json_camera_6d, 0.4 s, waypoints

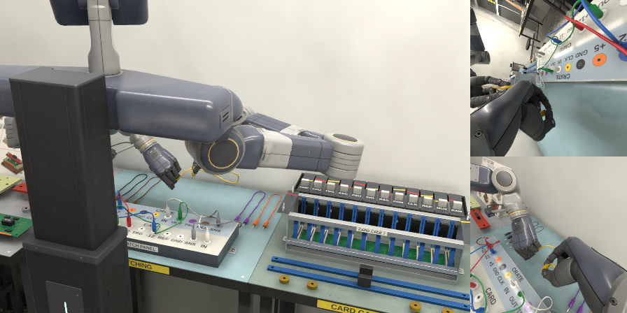R -114 32 1483, -46 85 27, -14 -37 92, 0, tips 14 37 124, 17 56 125, 6 45 63, -10 43 56, -22 42 51. L -193 94 1580, 42 72 55, -48 -34 81, 0, tips 18 -38 106, 19 -51 108, 6 -45 64, -10 -42 57, -22 -42 51. Base. Camera 787, 1 -92 -39
{"right": {"position": [-0.114, 0.032, 1.483], "rotation": [-0.879, -0.381, -0.287, -0.141, -0.367, 0.919], "gripper": 0.000, "thumb": [0.014, 0.037, 0.124], "index": [0.017, 0.056, 0.125], "middle": [0.006, 0.045, 0.063], "ring": [-0.010, 0.043, 0.056], "little": [-0.022, 0.042, 0.051]}, "left": {"position": [-0.193, 0.094, 1.580], "rotation": [-0.774, 0.599, -0.204, -0.477, -0.341, 0.810], "gripper": 0.000, "thumb": [0.018, -0.038, 0.106], "index": [0.019, -0.051, 0.108], "middle": [0.006, -0.045, 0.064], "ring": [-0.010, -0.042, 0.057], "little": [-0.022, -0.042, 0.051]}, "base": [0.000, 0.000, 0.000]}

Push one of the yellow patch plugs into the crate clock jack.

{"right": {"position": [-0.207, 0.048, 1.458], "rotation": [-0.949, -0.192, -0.250, -0.172, -0.350, 0.921], "gripper": 0.000, "thumb": [0.018, 0.065, 0.112], "index": [0.021, 0.028, 0.111], "middle": [0.006, 0.045, 0.063], "ring": [-0.011, 0.042, 0.056], "little": [-0.021, 0.042, 0.051]}, "left": {"position": [-0.266, 0.066, 1.605], "rotation": [-0.661, 0.750, 0.030, -0.373, -0.363, 0.854], "gripper": 0.000, "thumb": [0.018, -0.044, 0.103], "index": [0.020, -0.044, 0.104], "middle": [0.006, -0.045, 0.064], "ring": [-0.010, -0.043, 0.058], "little": [-0.021, -0.042, 0.052]}, "base": [0.000, 0.000, 0.000]}
